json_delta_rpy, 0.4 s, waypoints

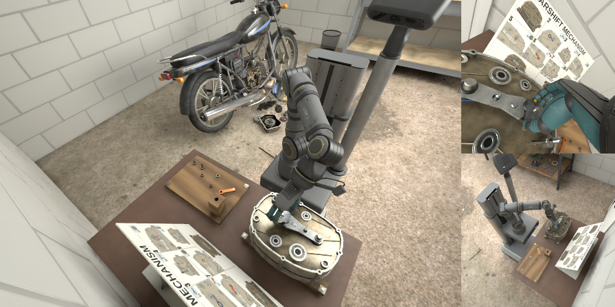R 402 106 125, 3 1 -100, 92 -39 3, 38, tips 13 13 104, 18 65 105, 3 62 105. Base. Camera 700 189 695, -52 -44 -73, -60 79 -6

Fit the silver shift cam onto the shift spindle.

{"arm": {"position": {"x": 0.2, "y": -0.4, "z": -2.4}, "rotation": {"roll": 0.0, "pitch": -0.1, "yaw": 0.8}, "grip": 0.29, "thumb": {"thumb_x": 0.5, "thumb_y": 4.5, "thumb_z": 0.0}, "index": {"index_x": -0.5, "index_y": -4.0, "index_z": -0.5}, "middle": {"middle_x": 0.0, "middle_y": -1.0, "middle_z": 0.0}}, "base": {"forward": -0.1, "left": -0.1, "turn_left": 0.0}}
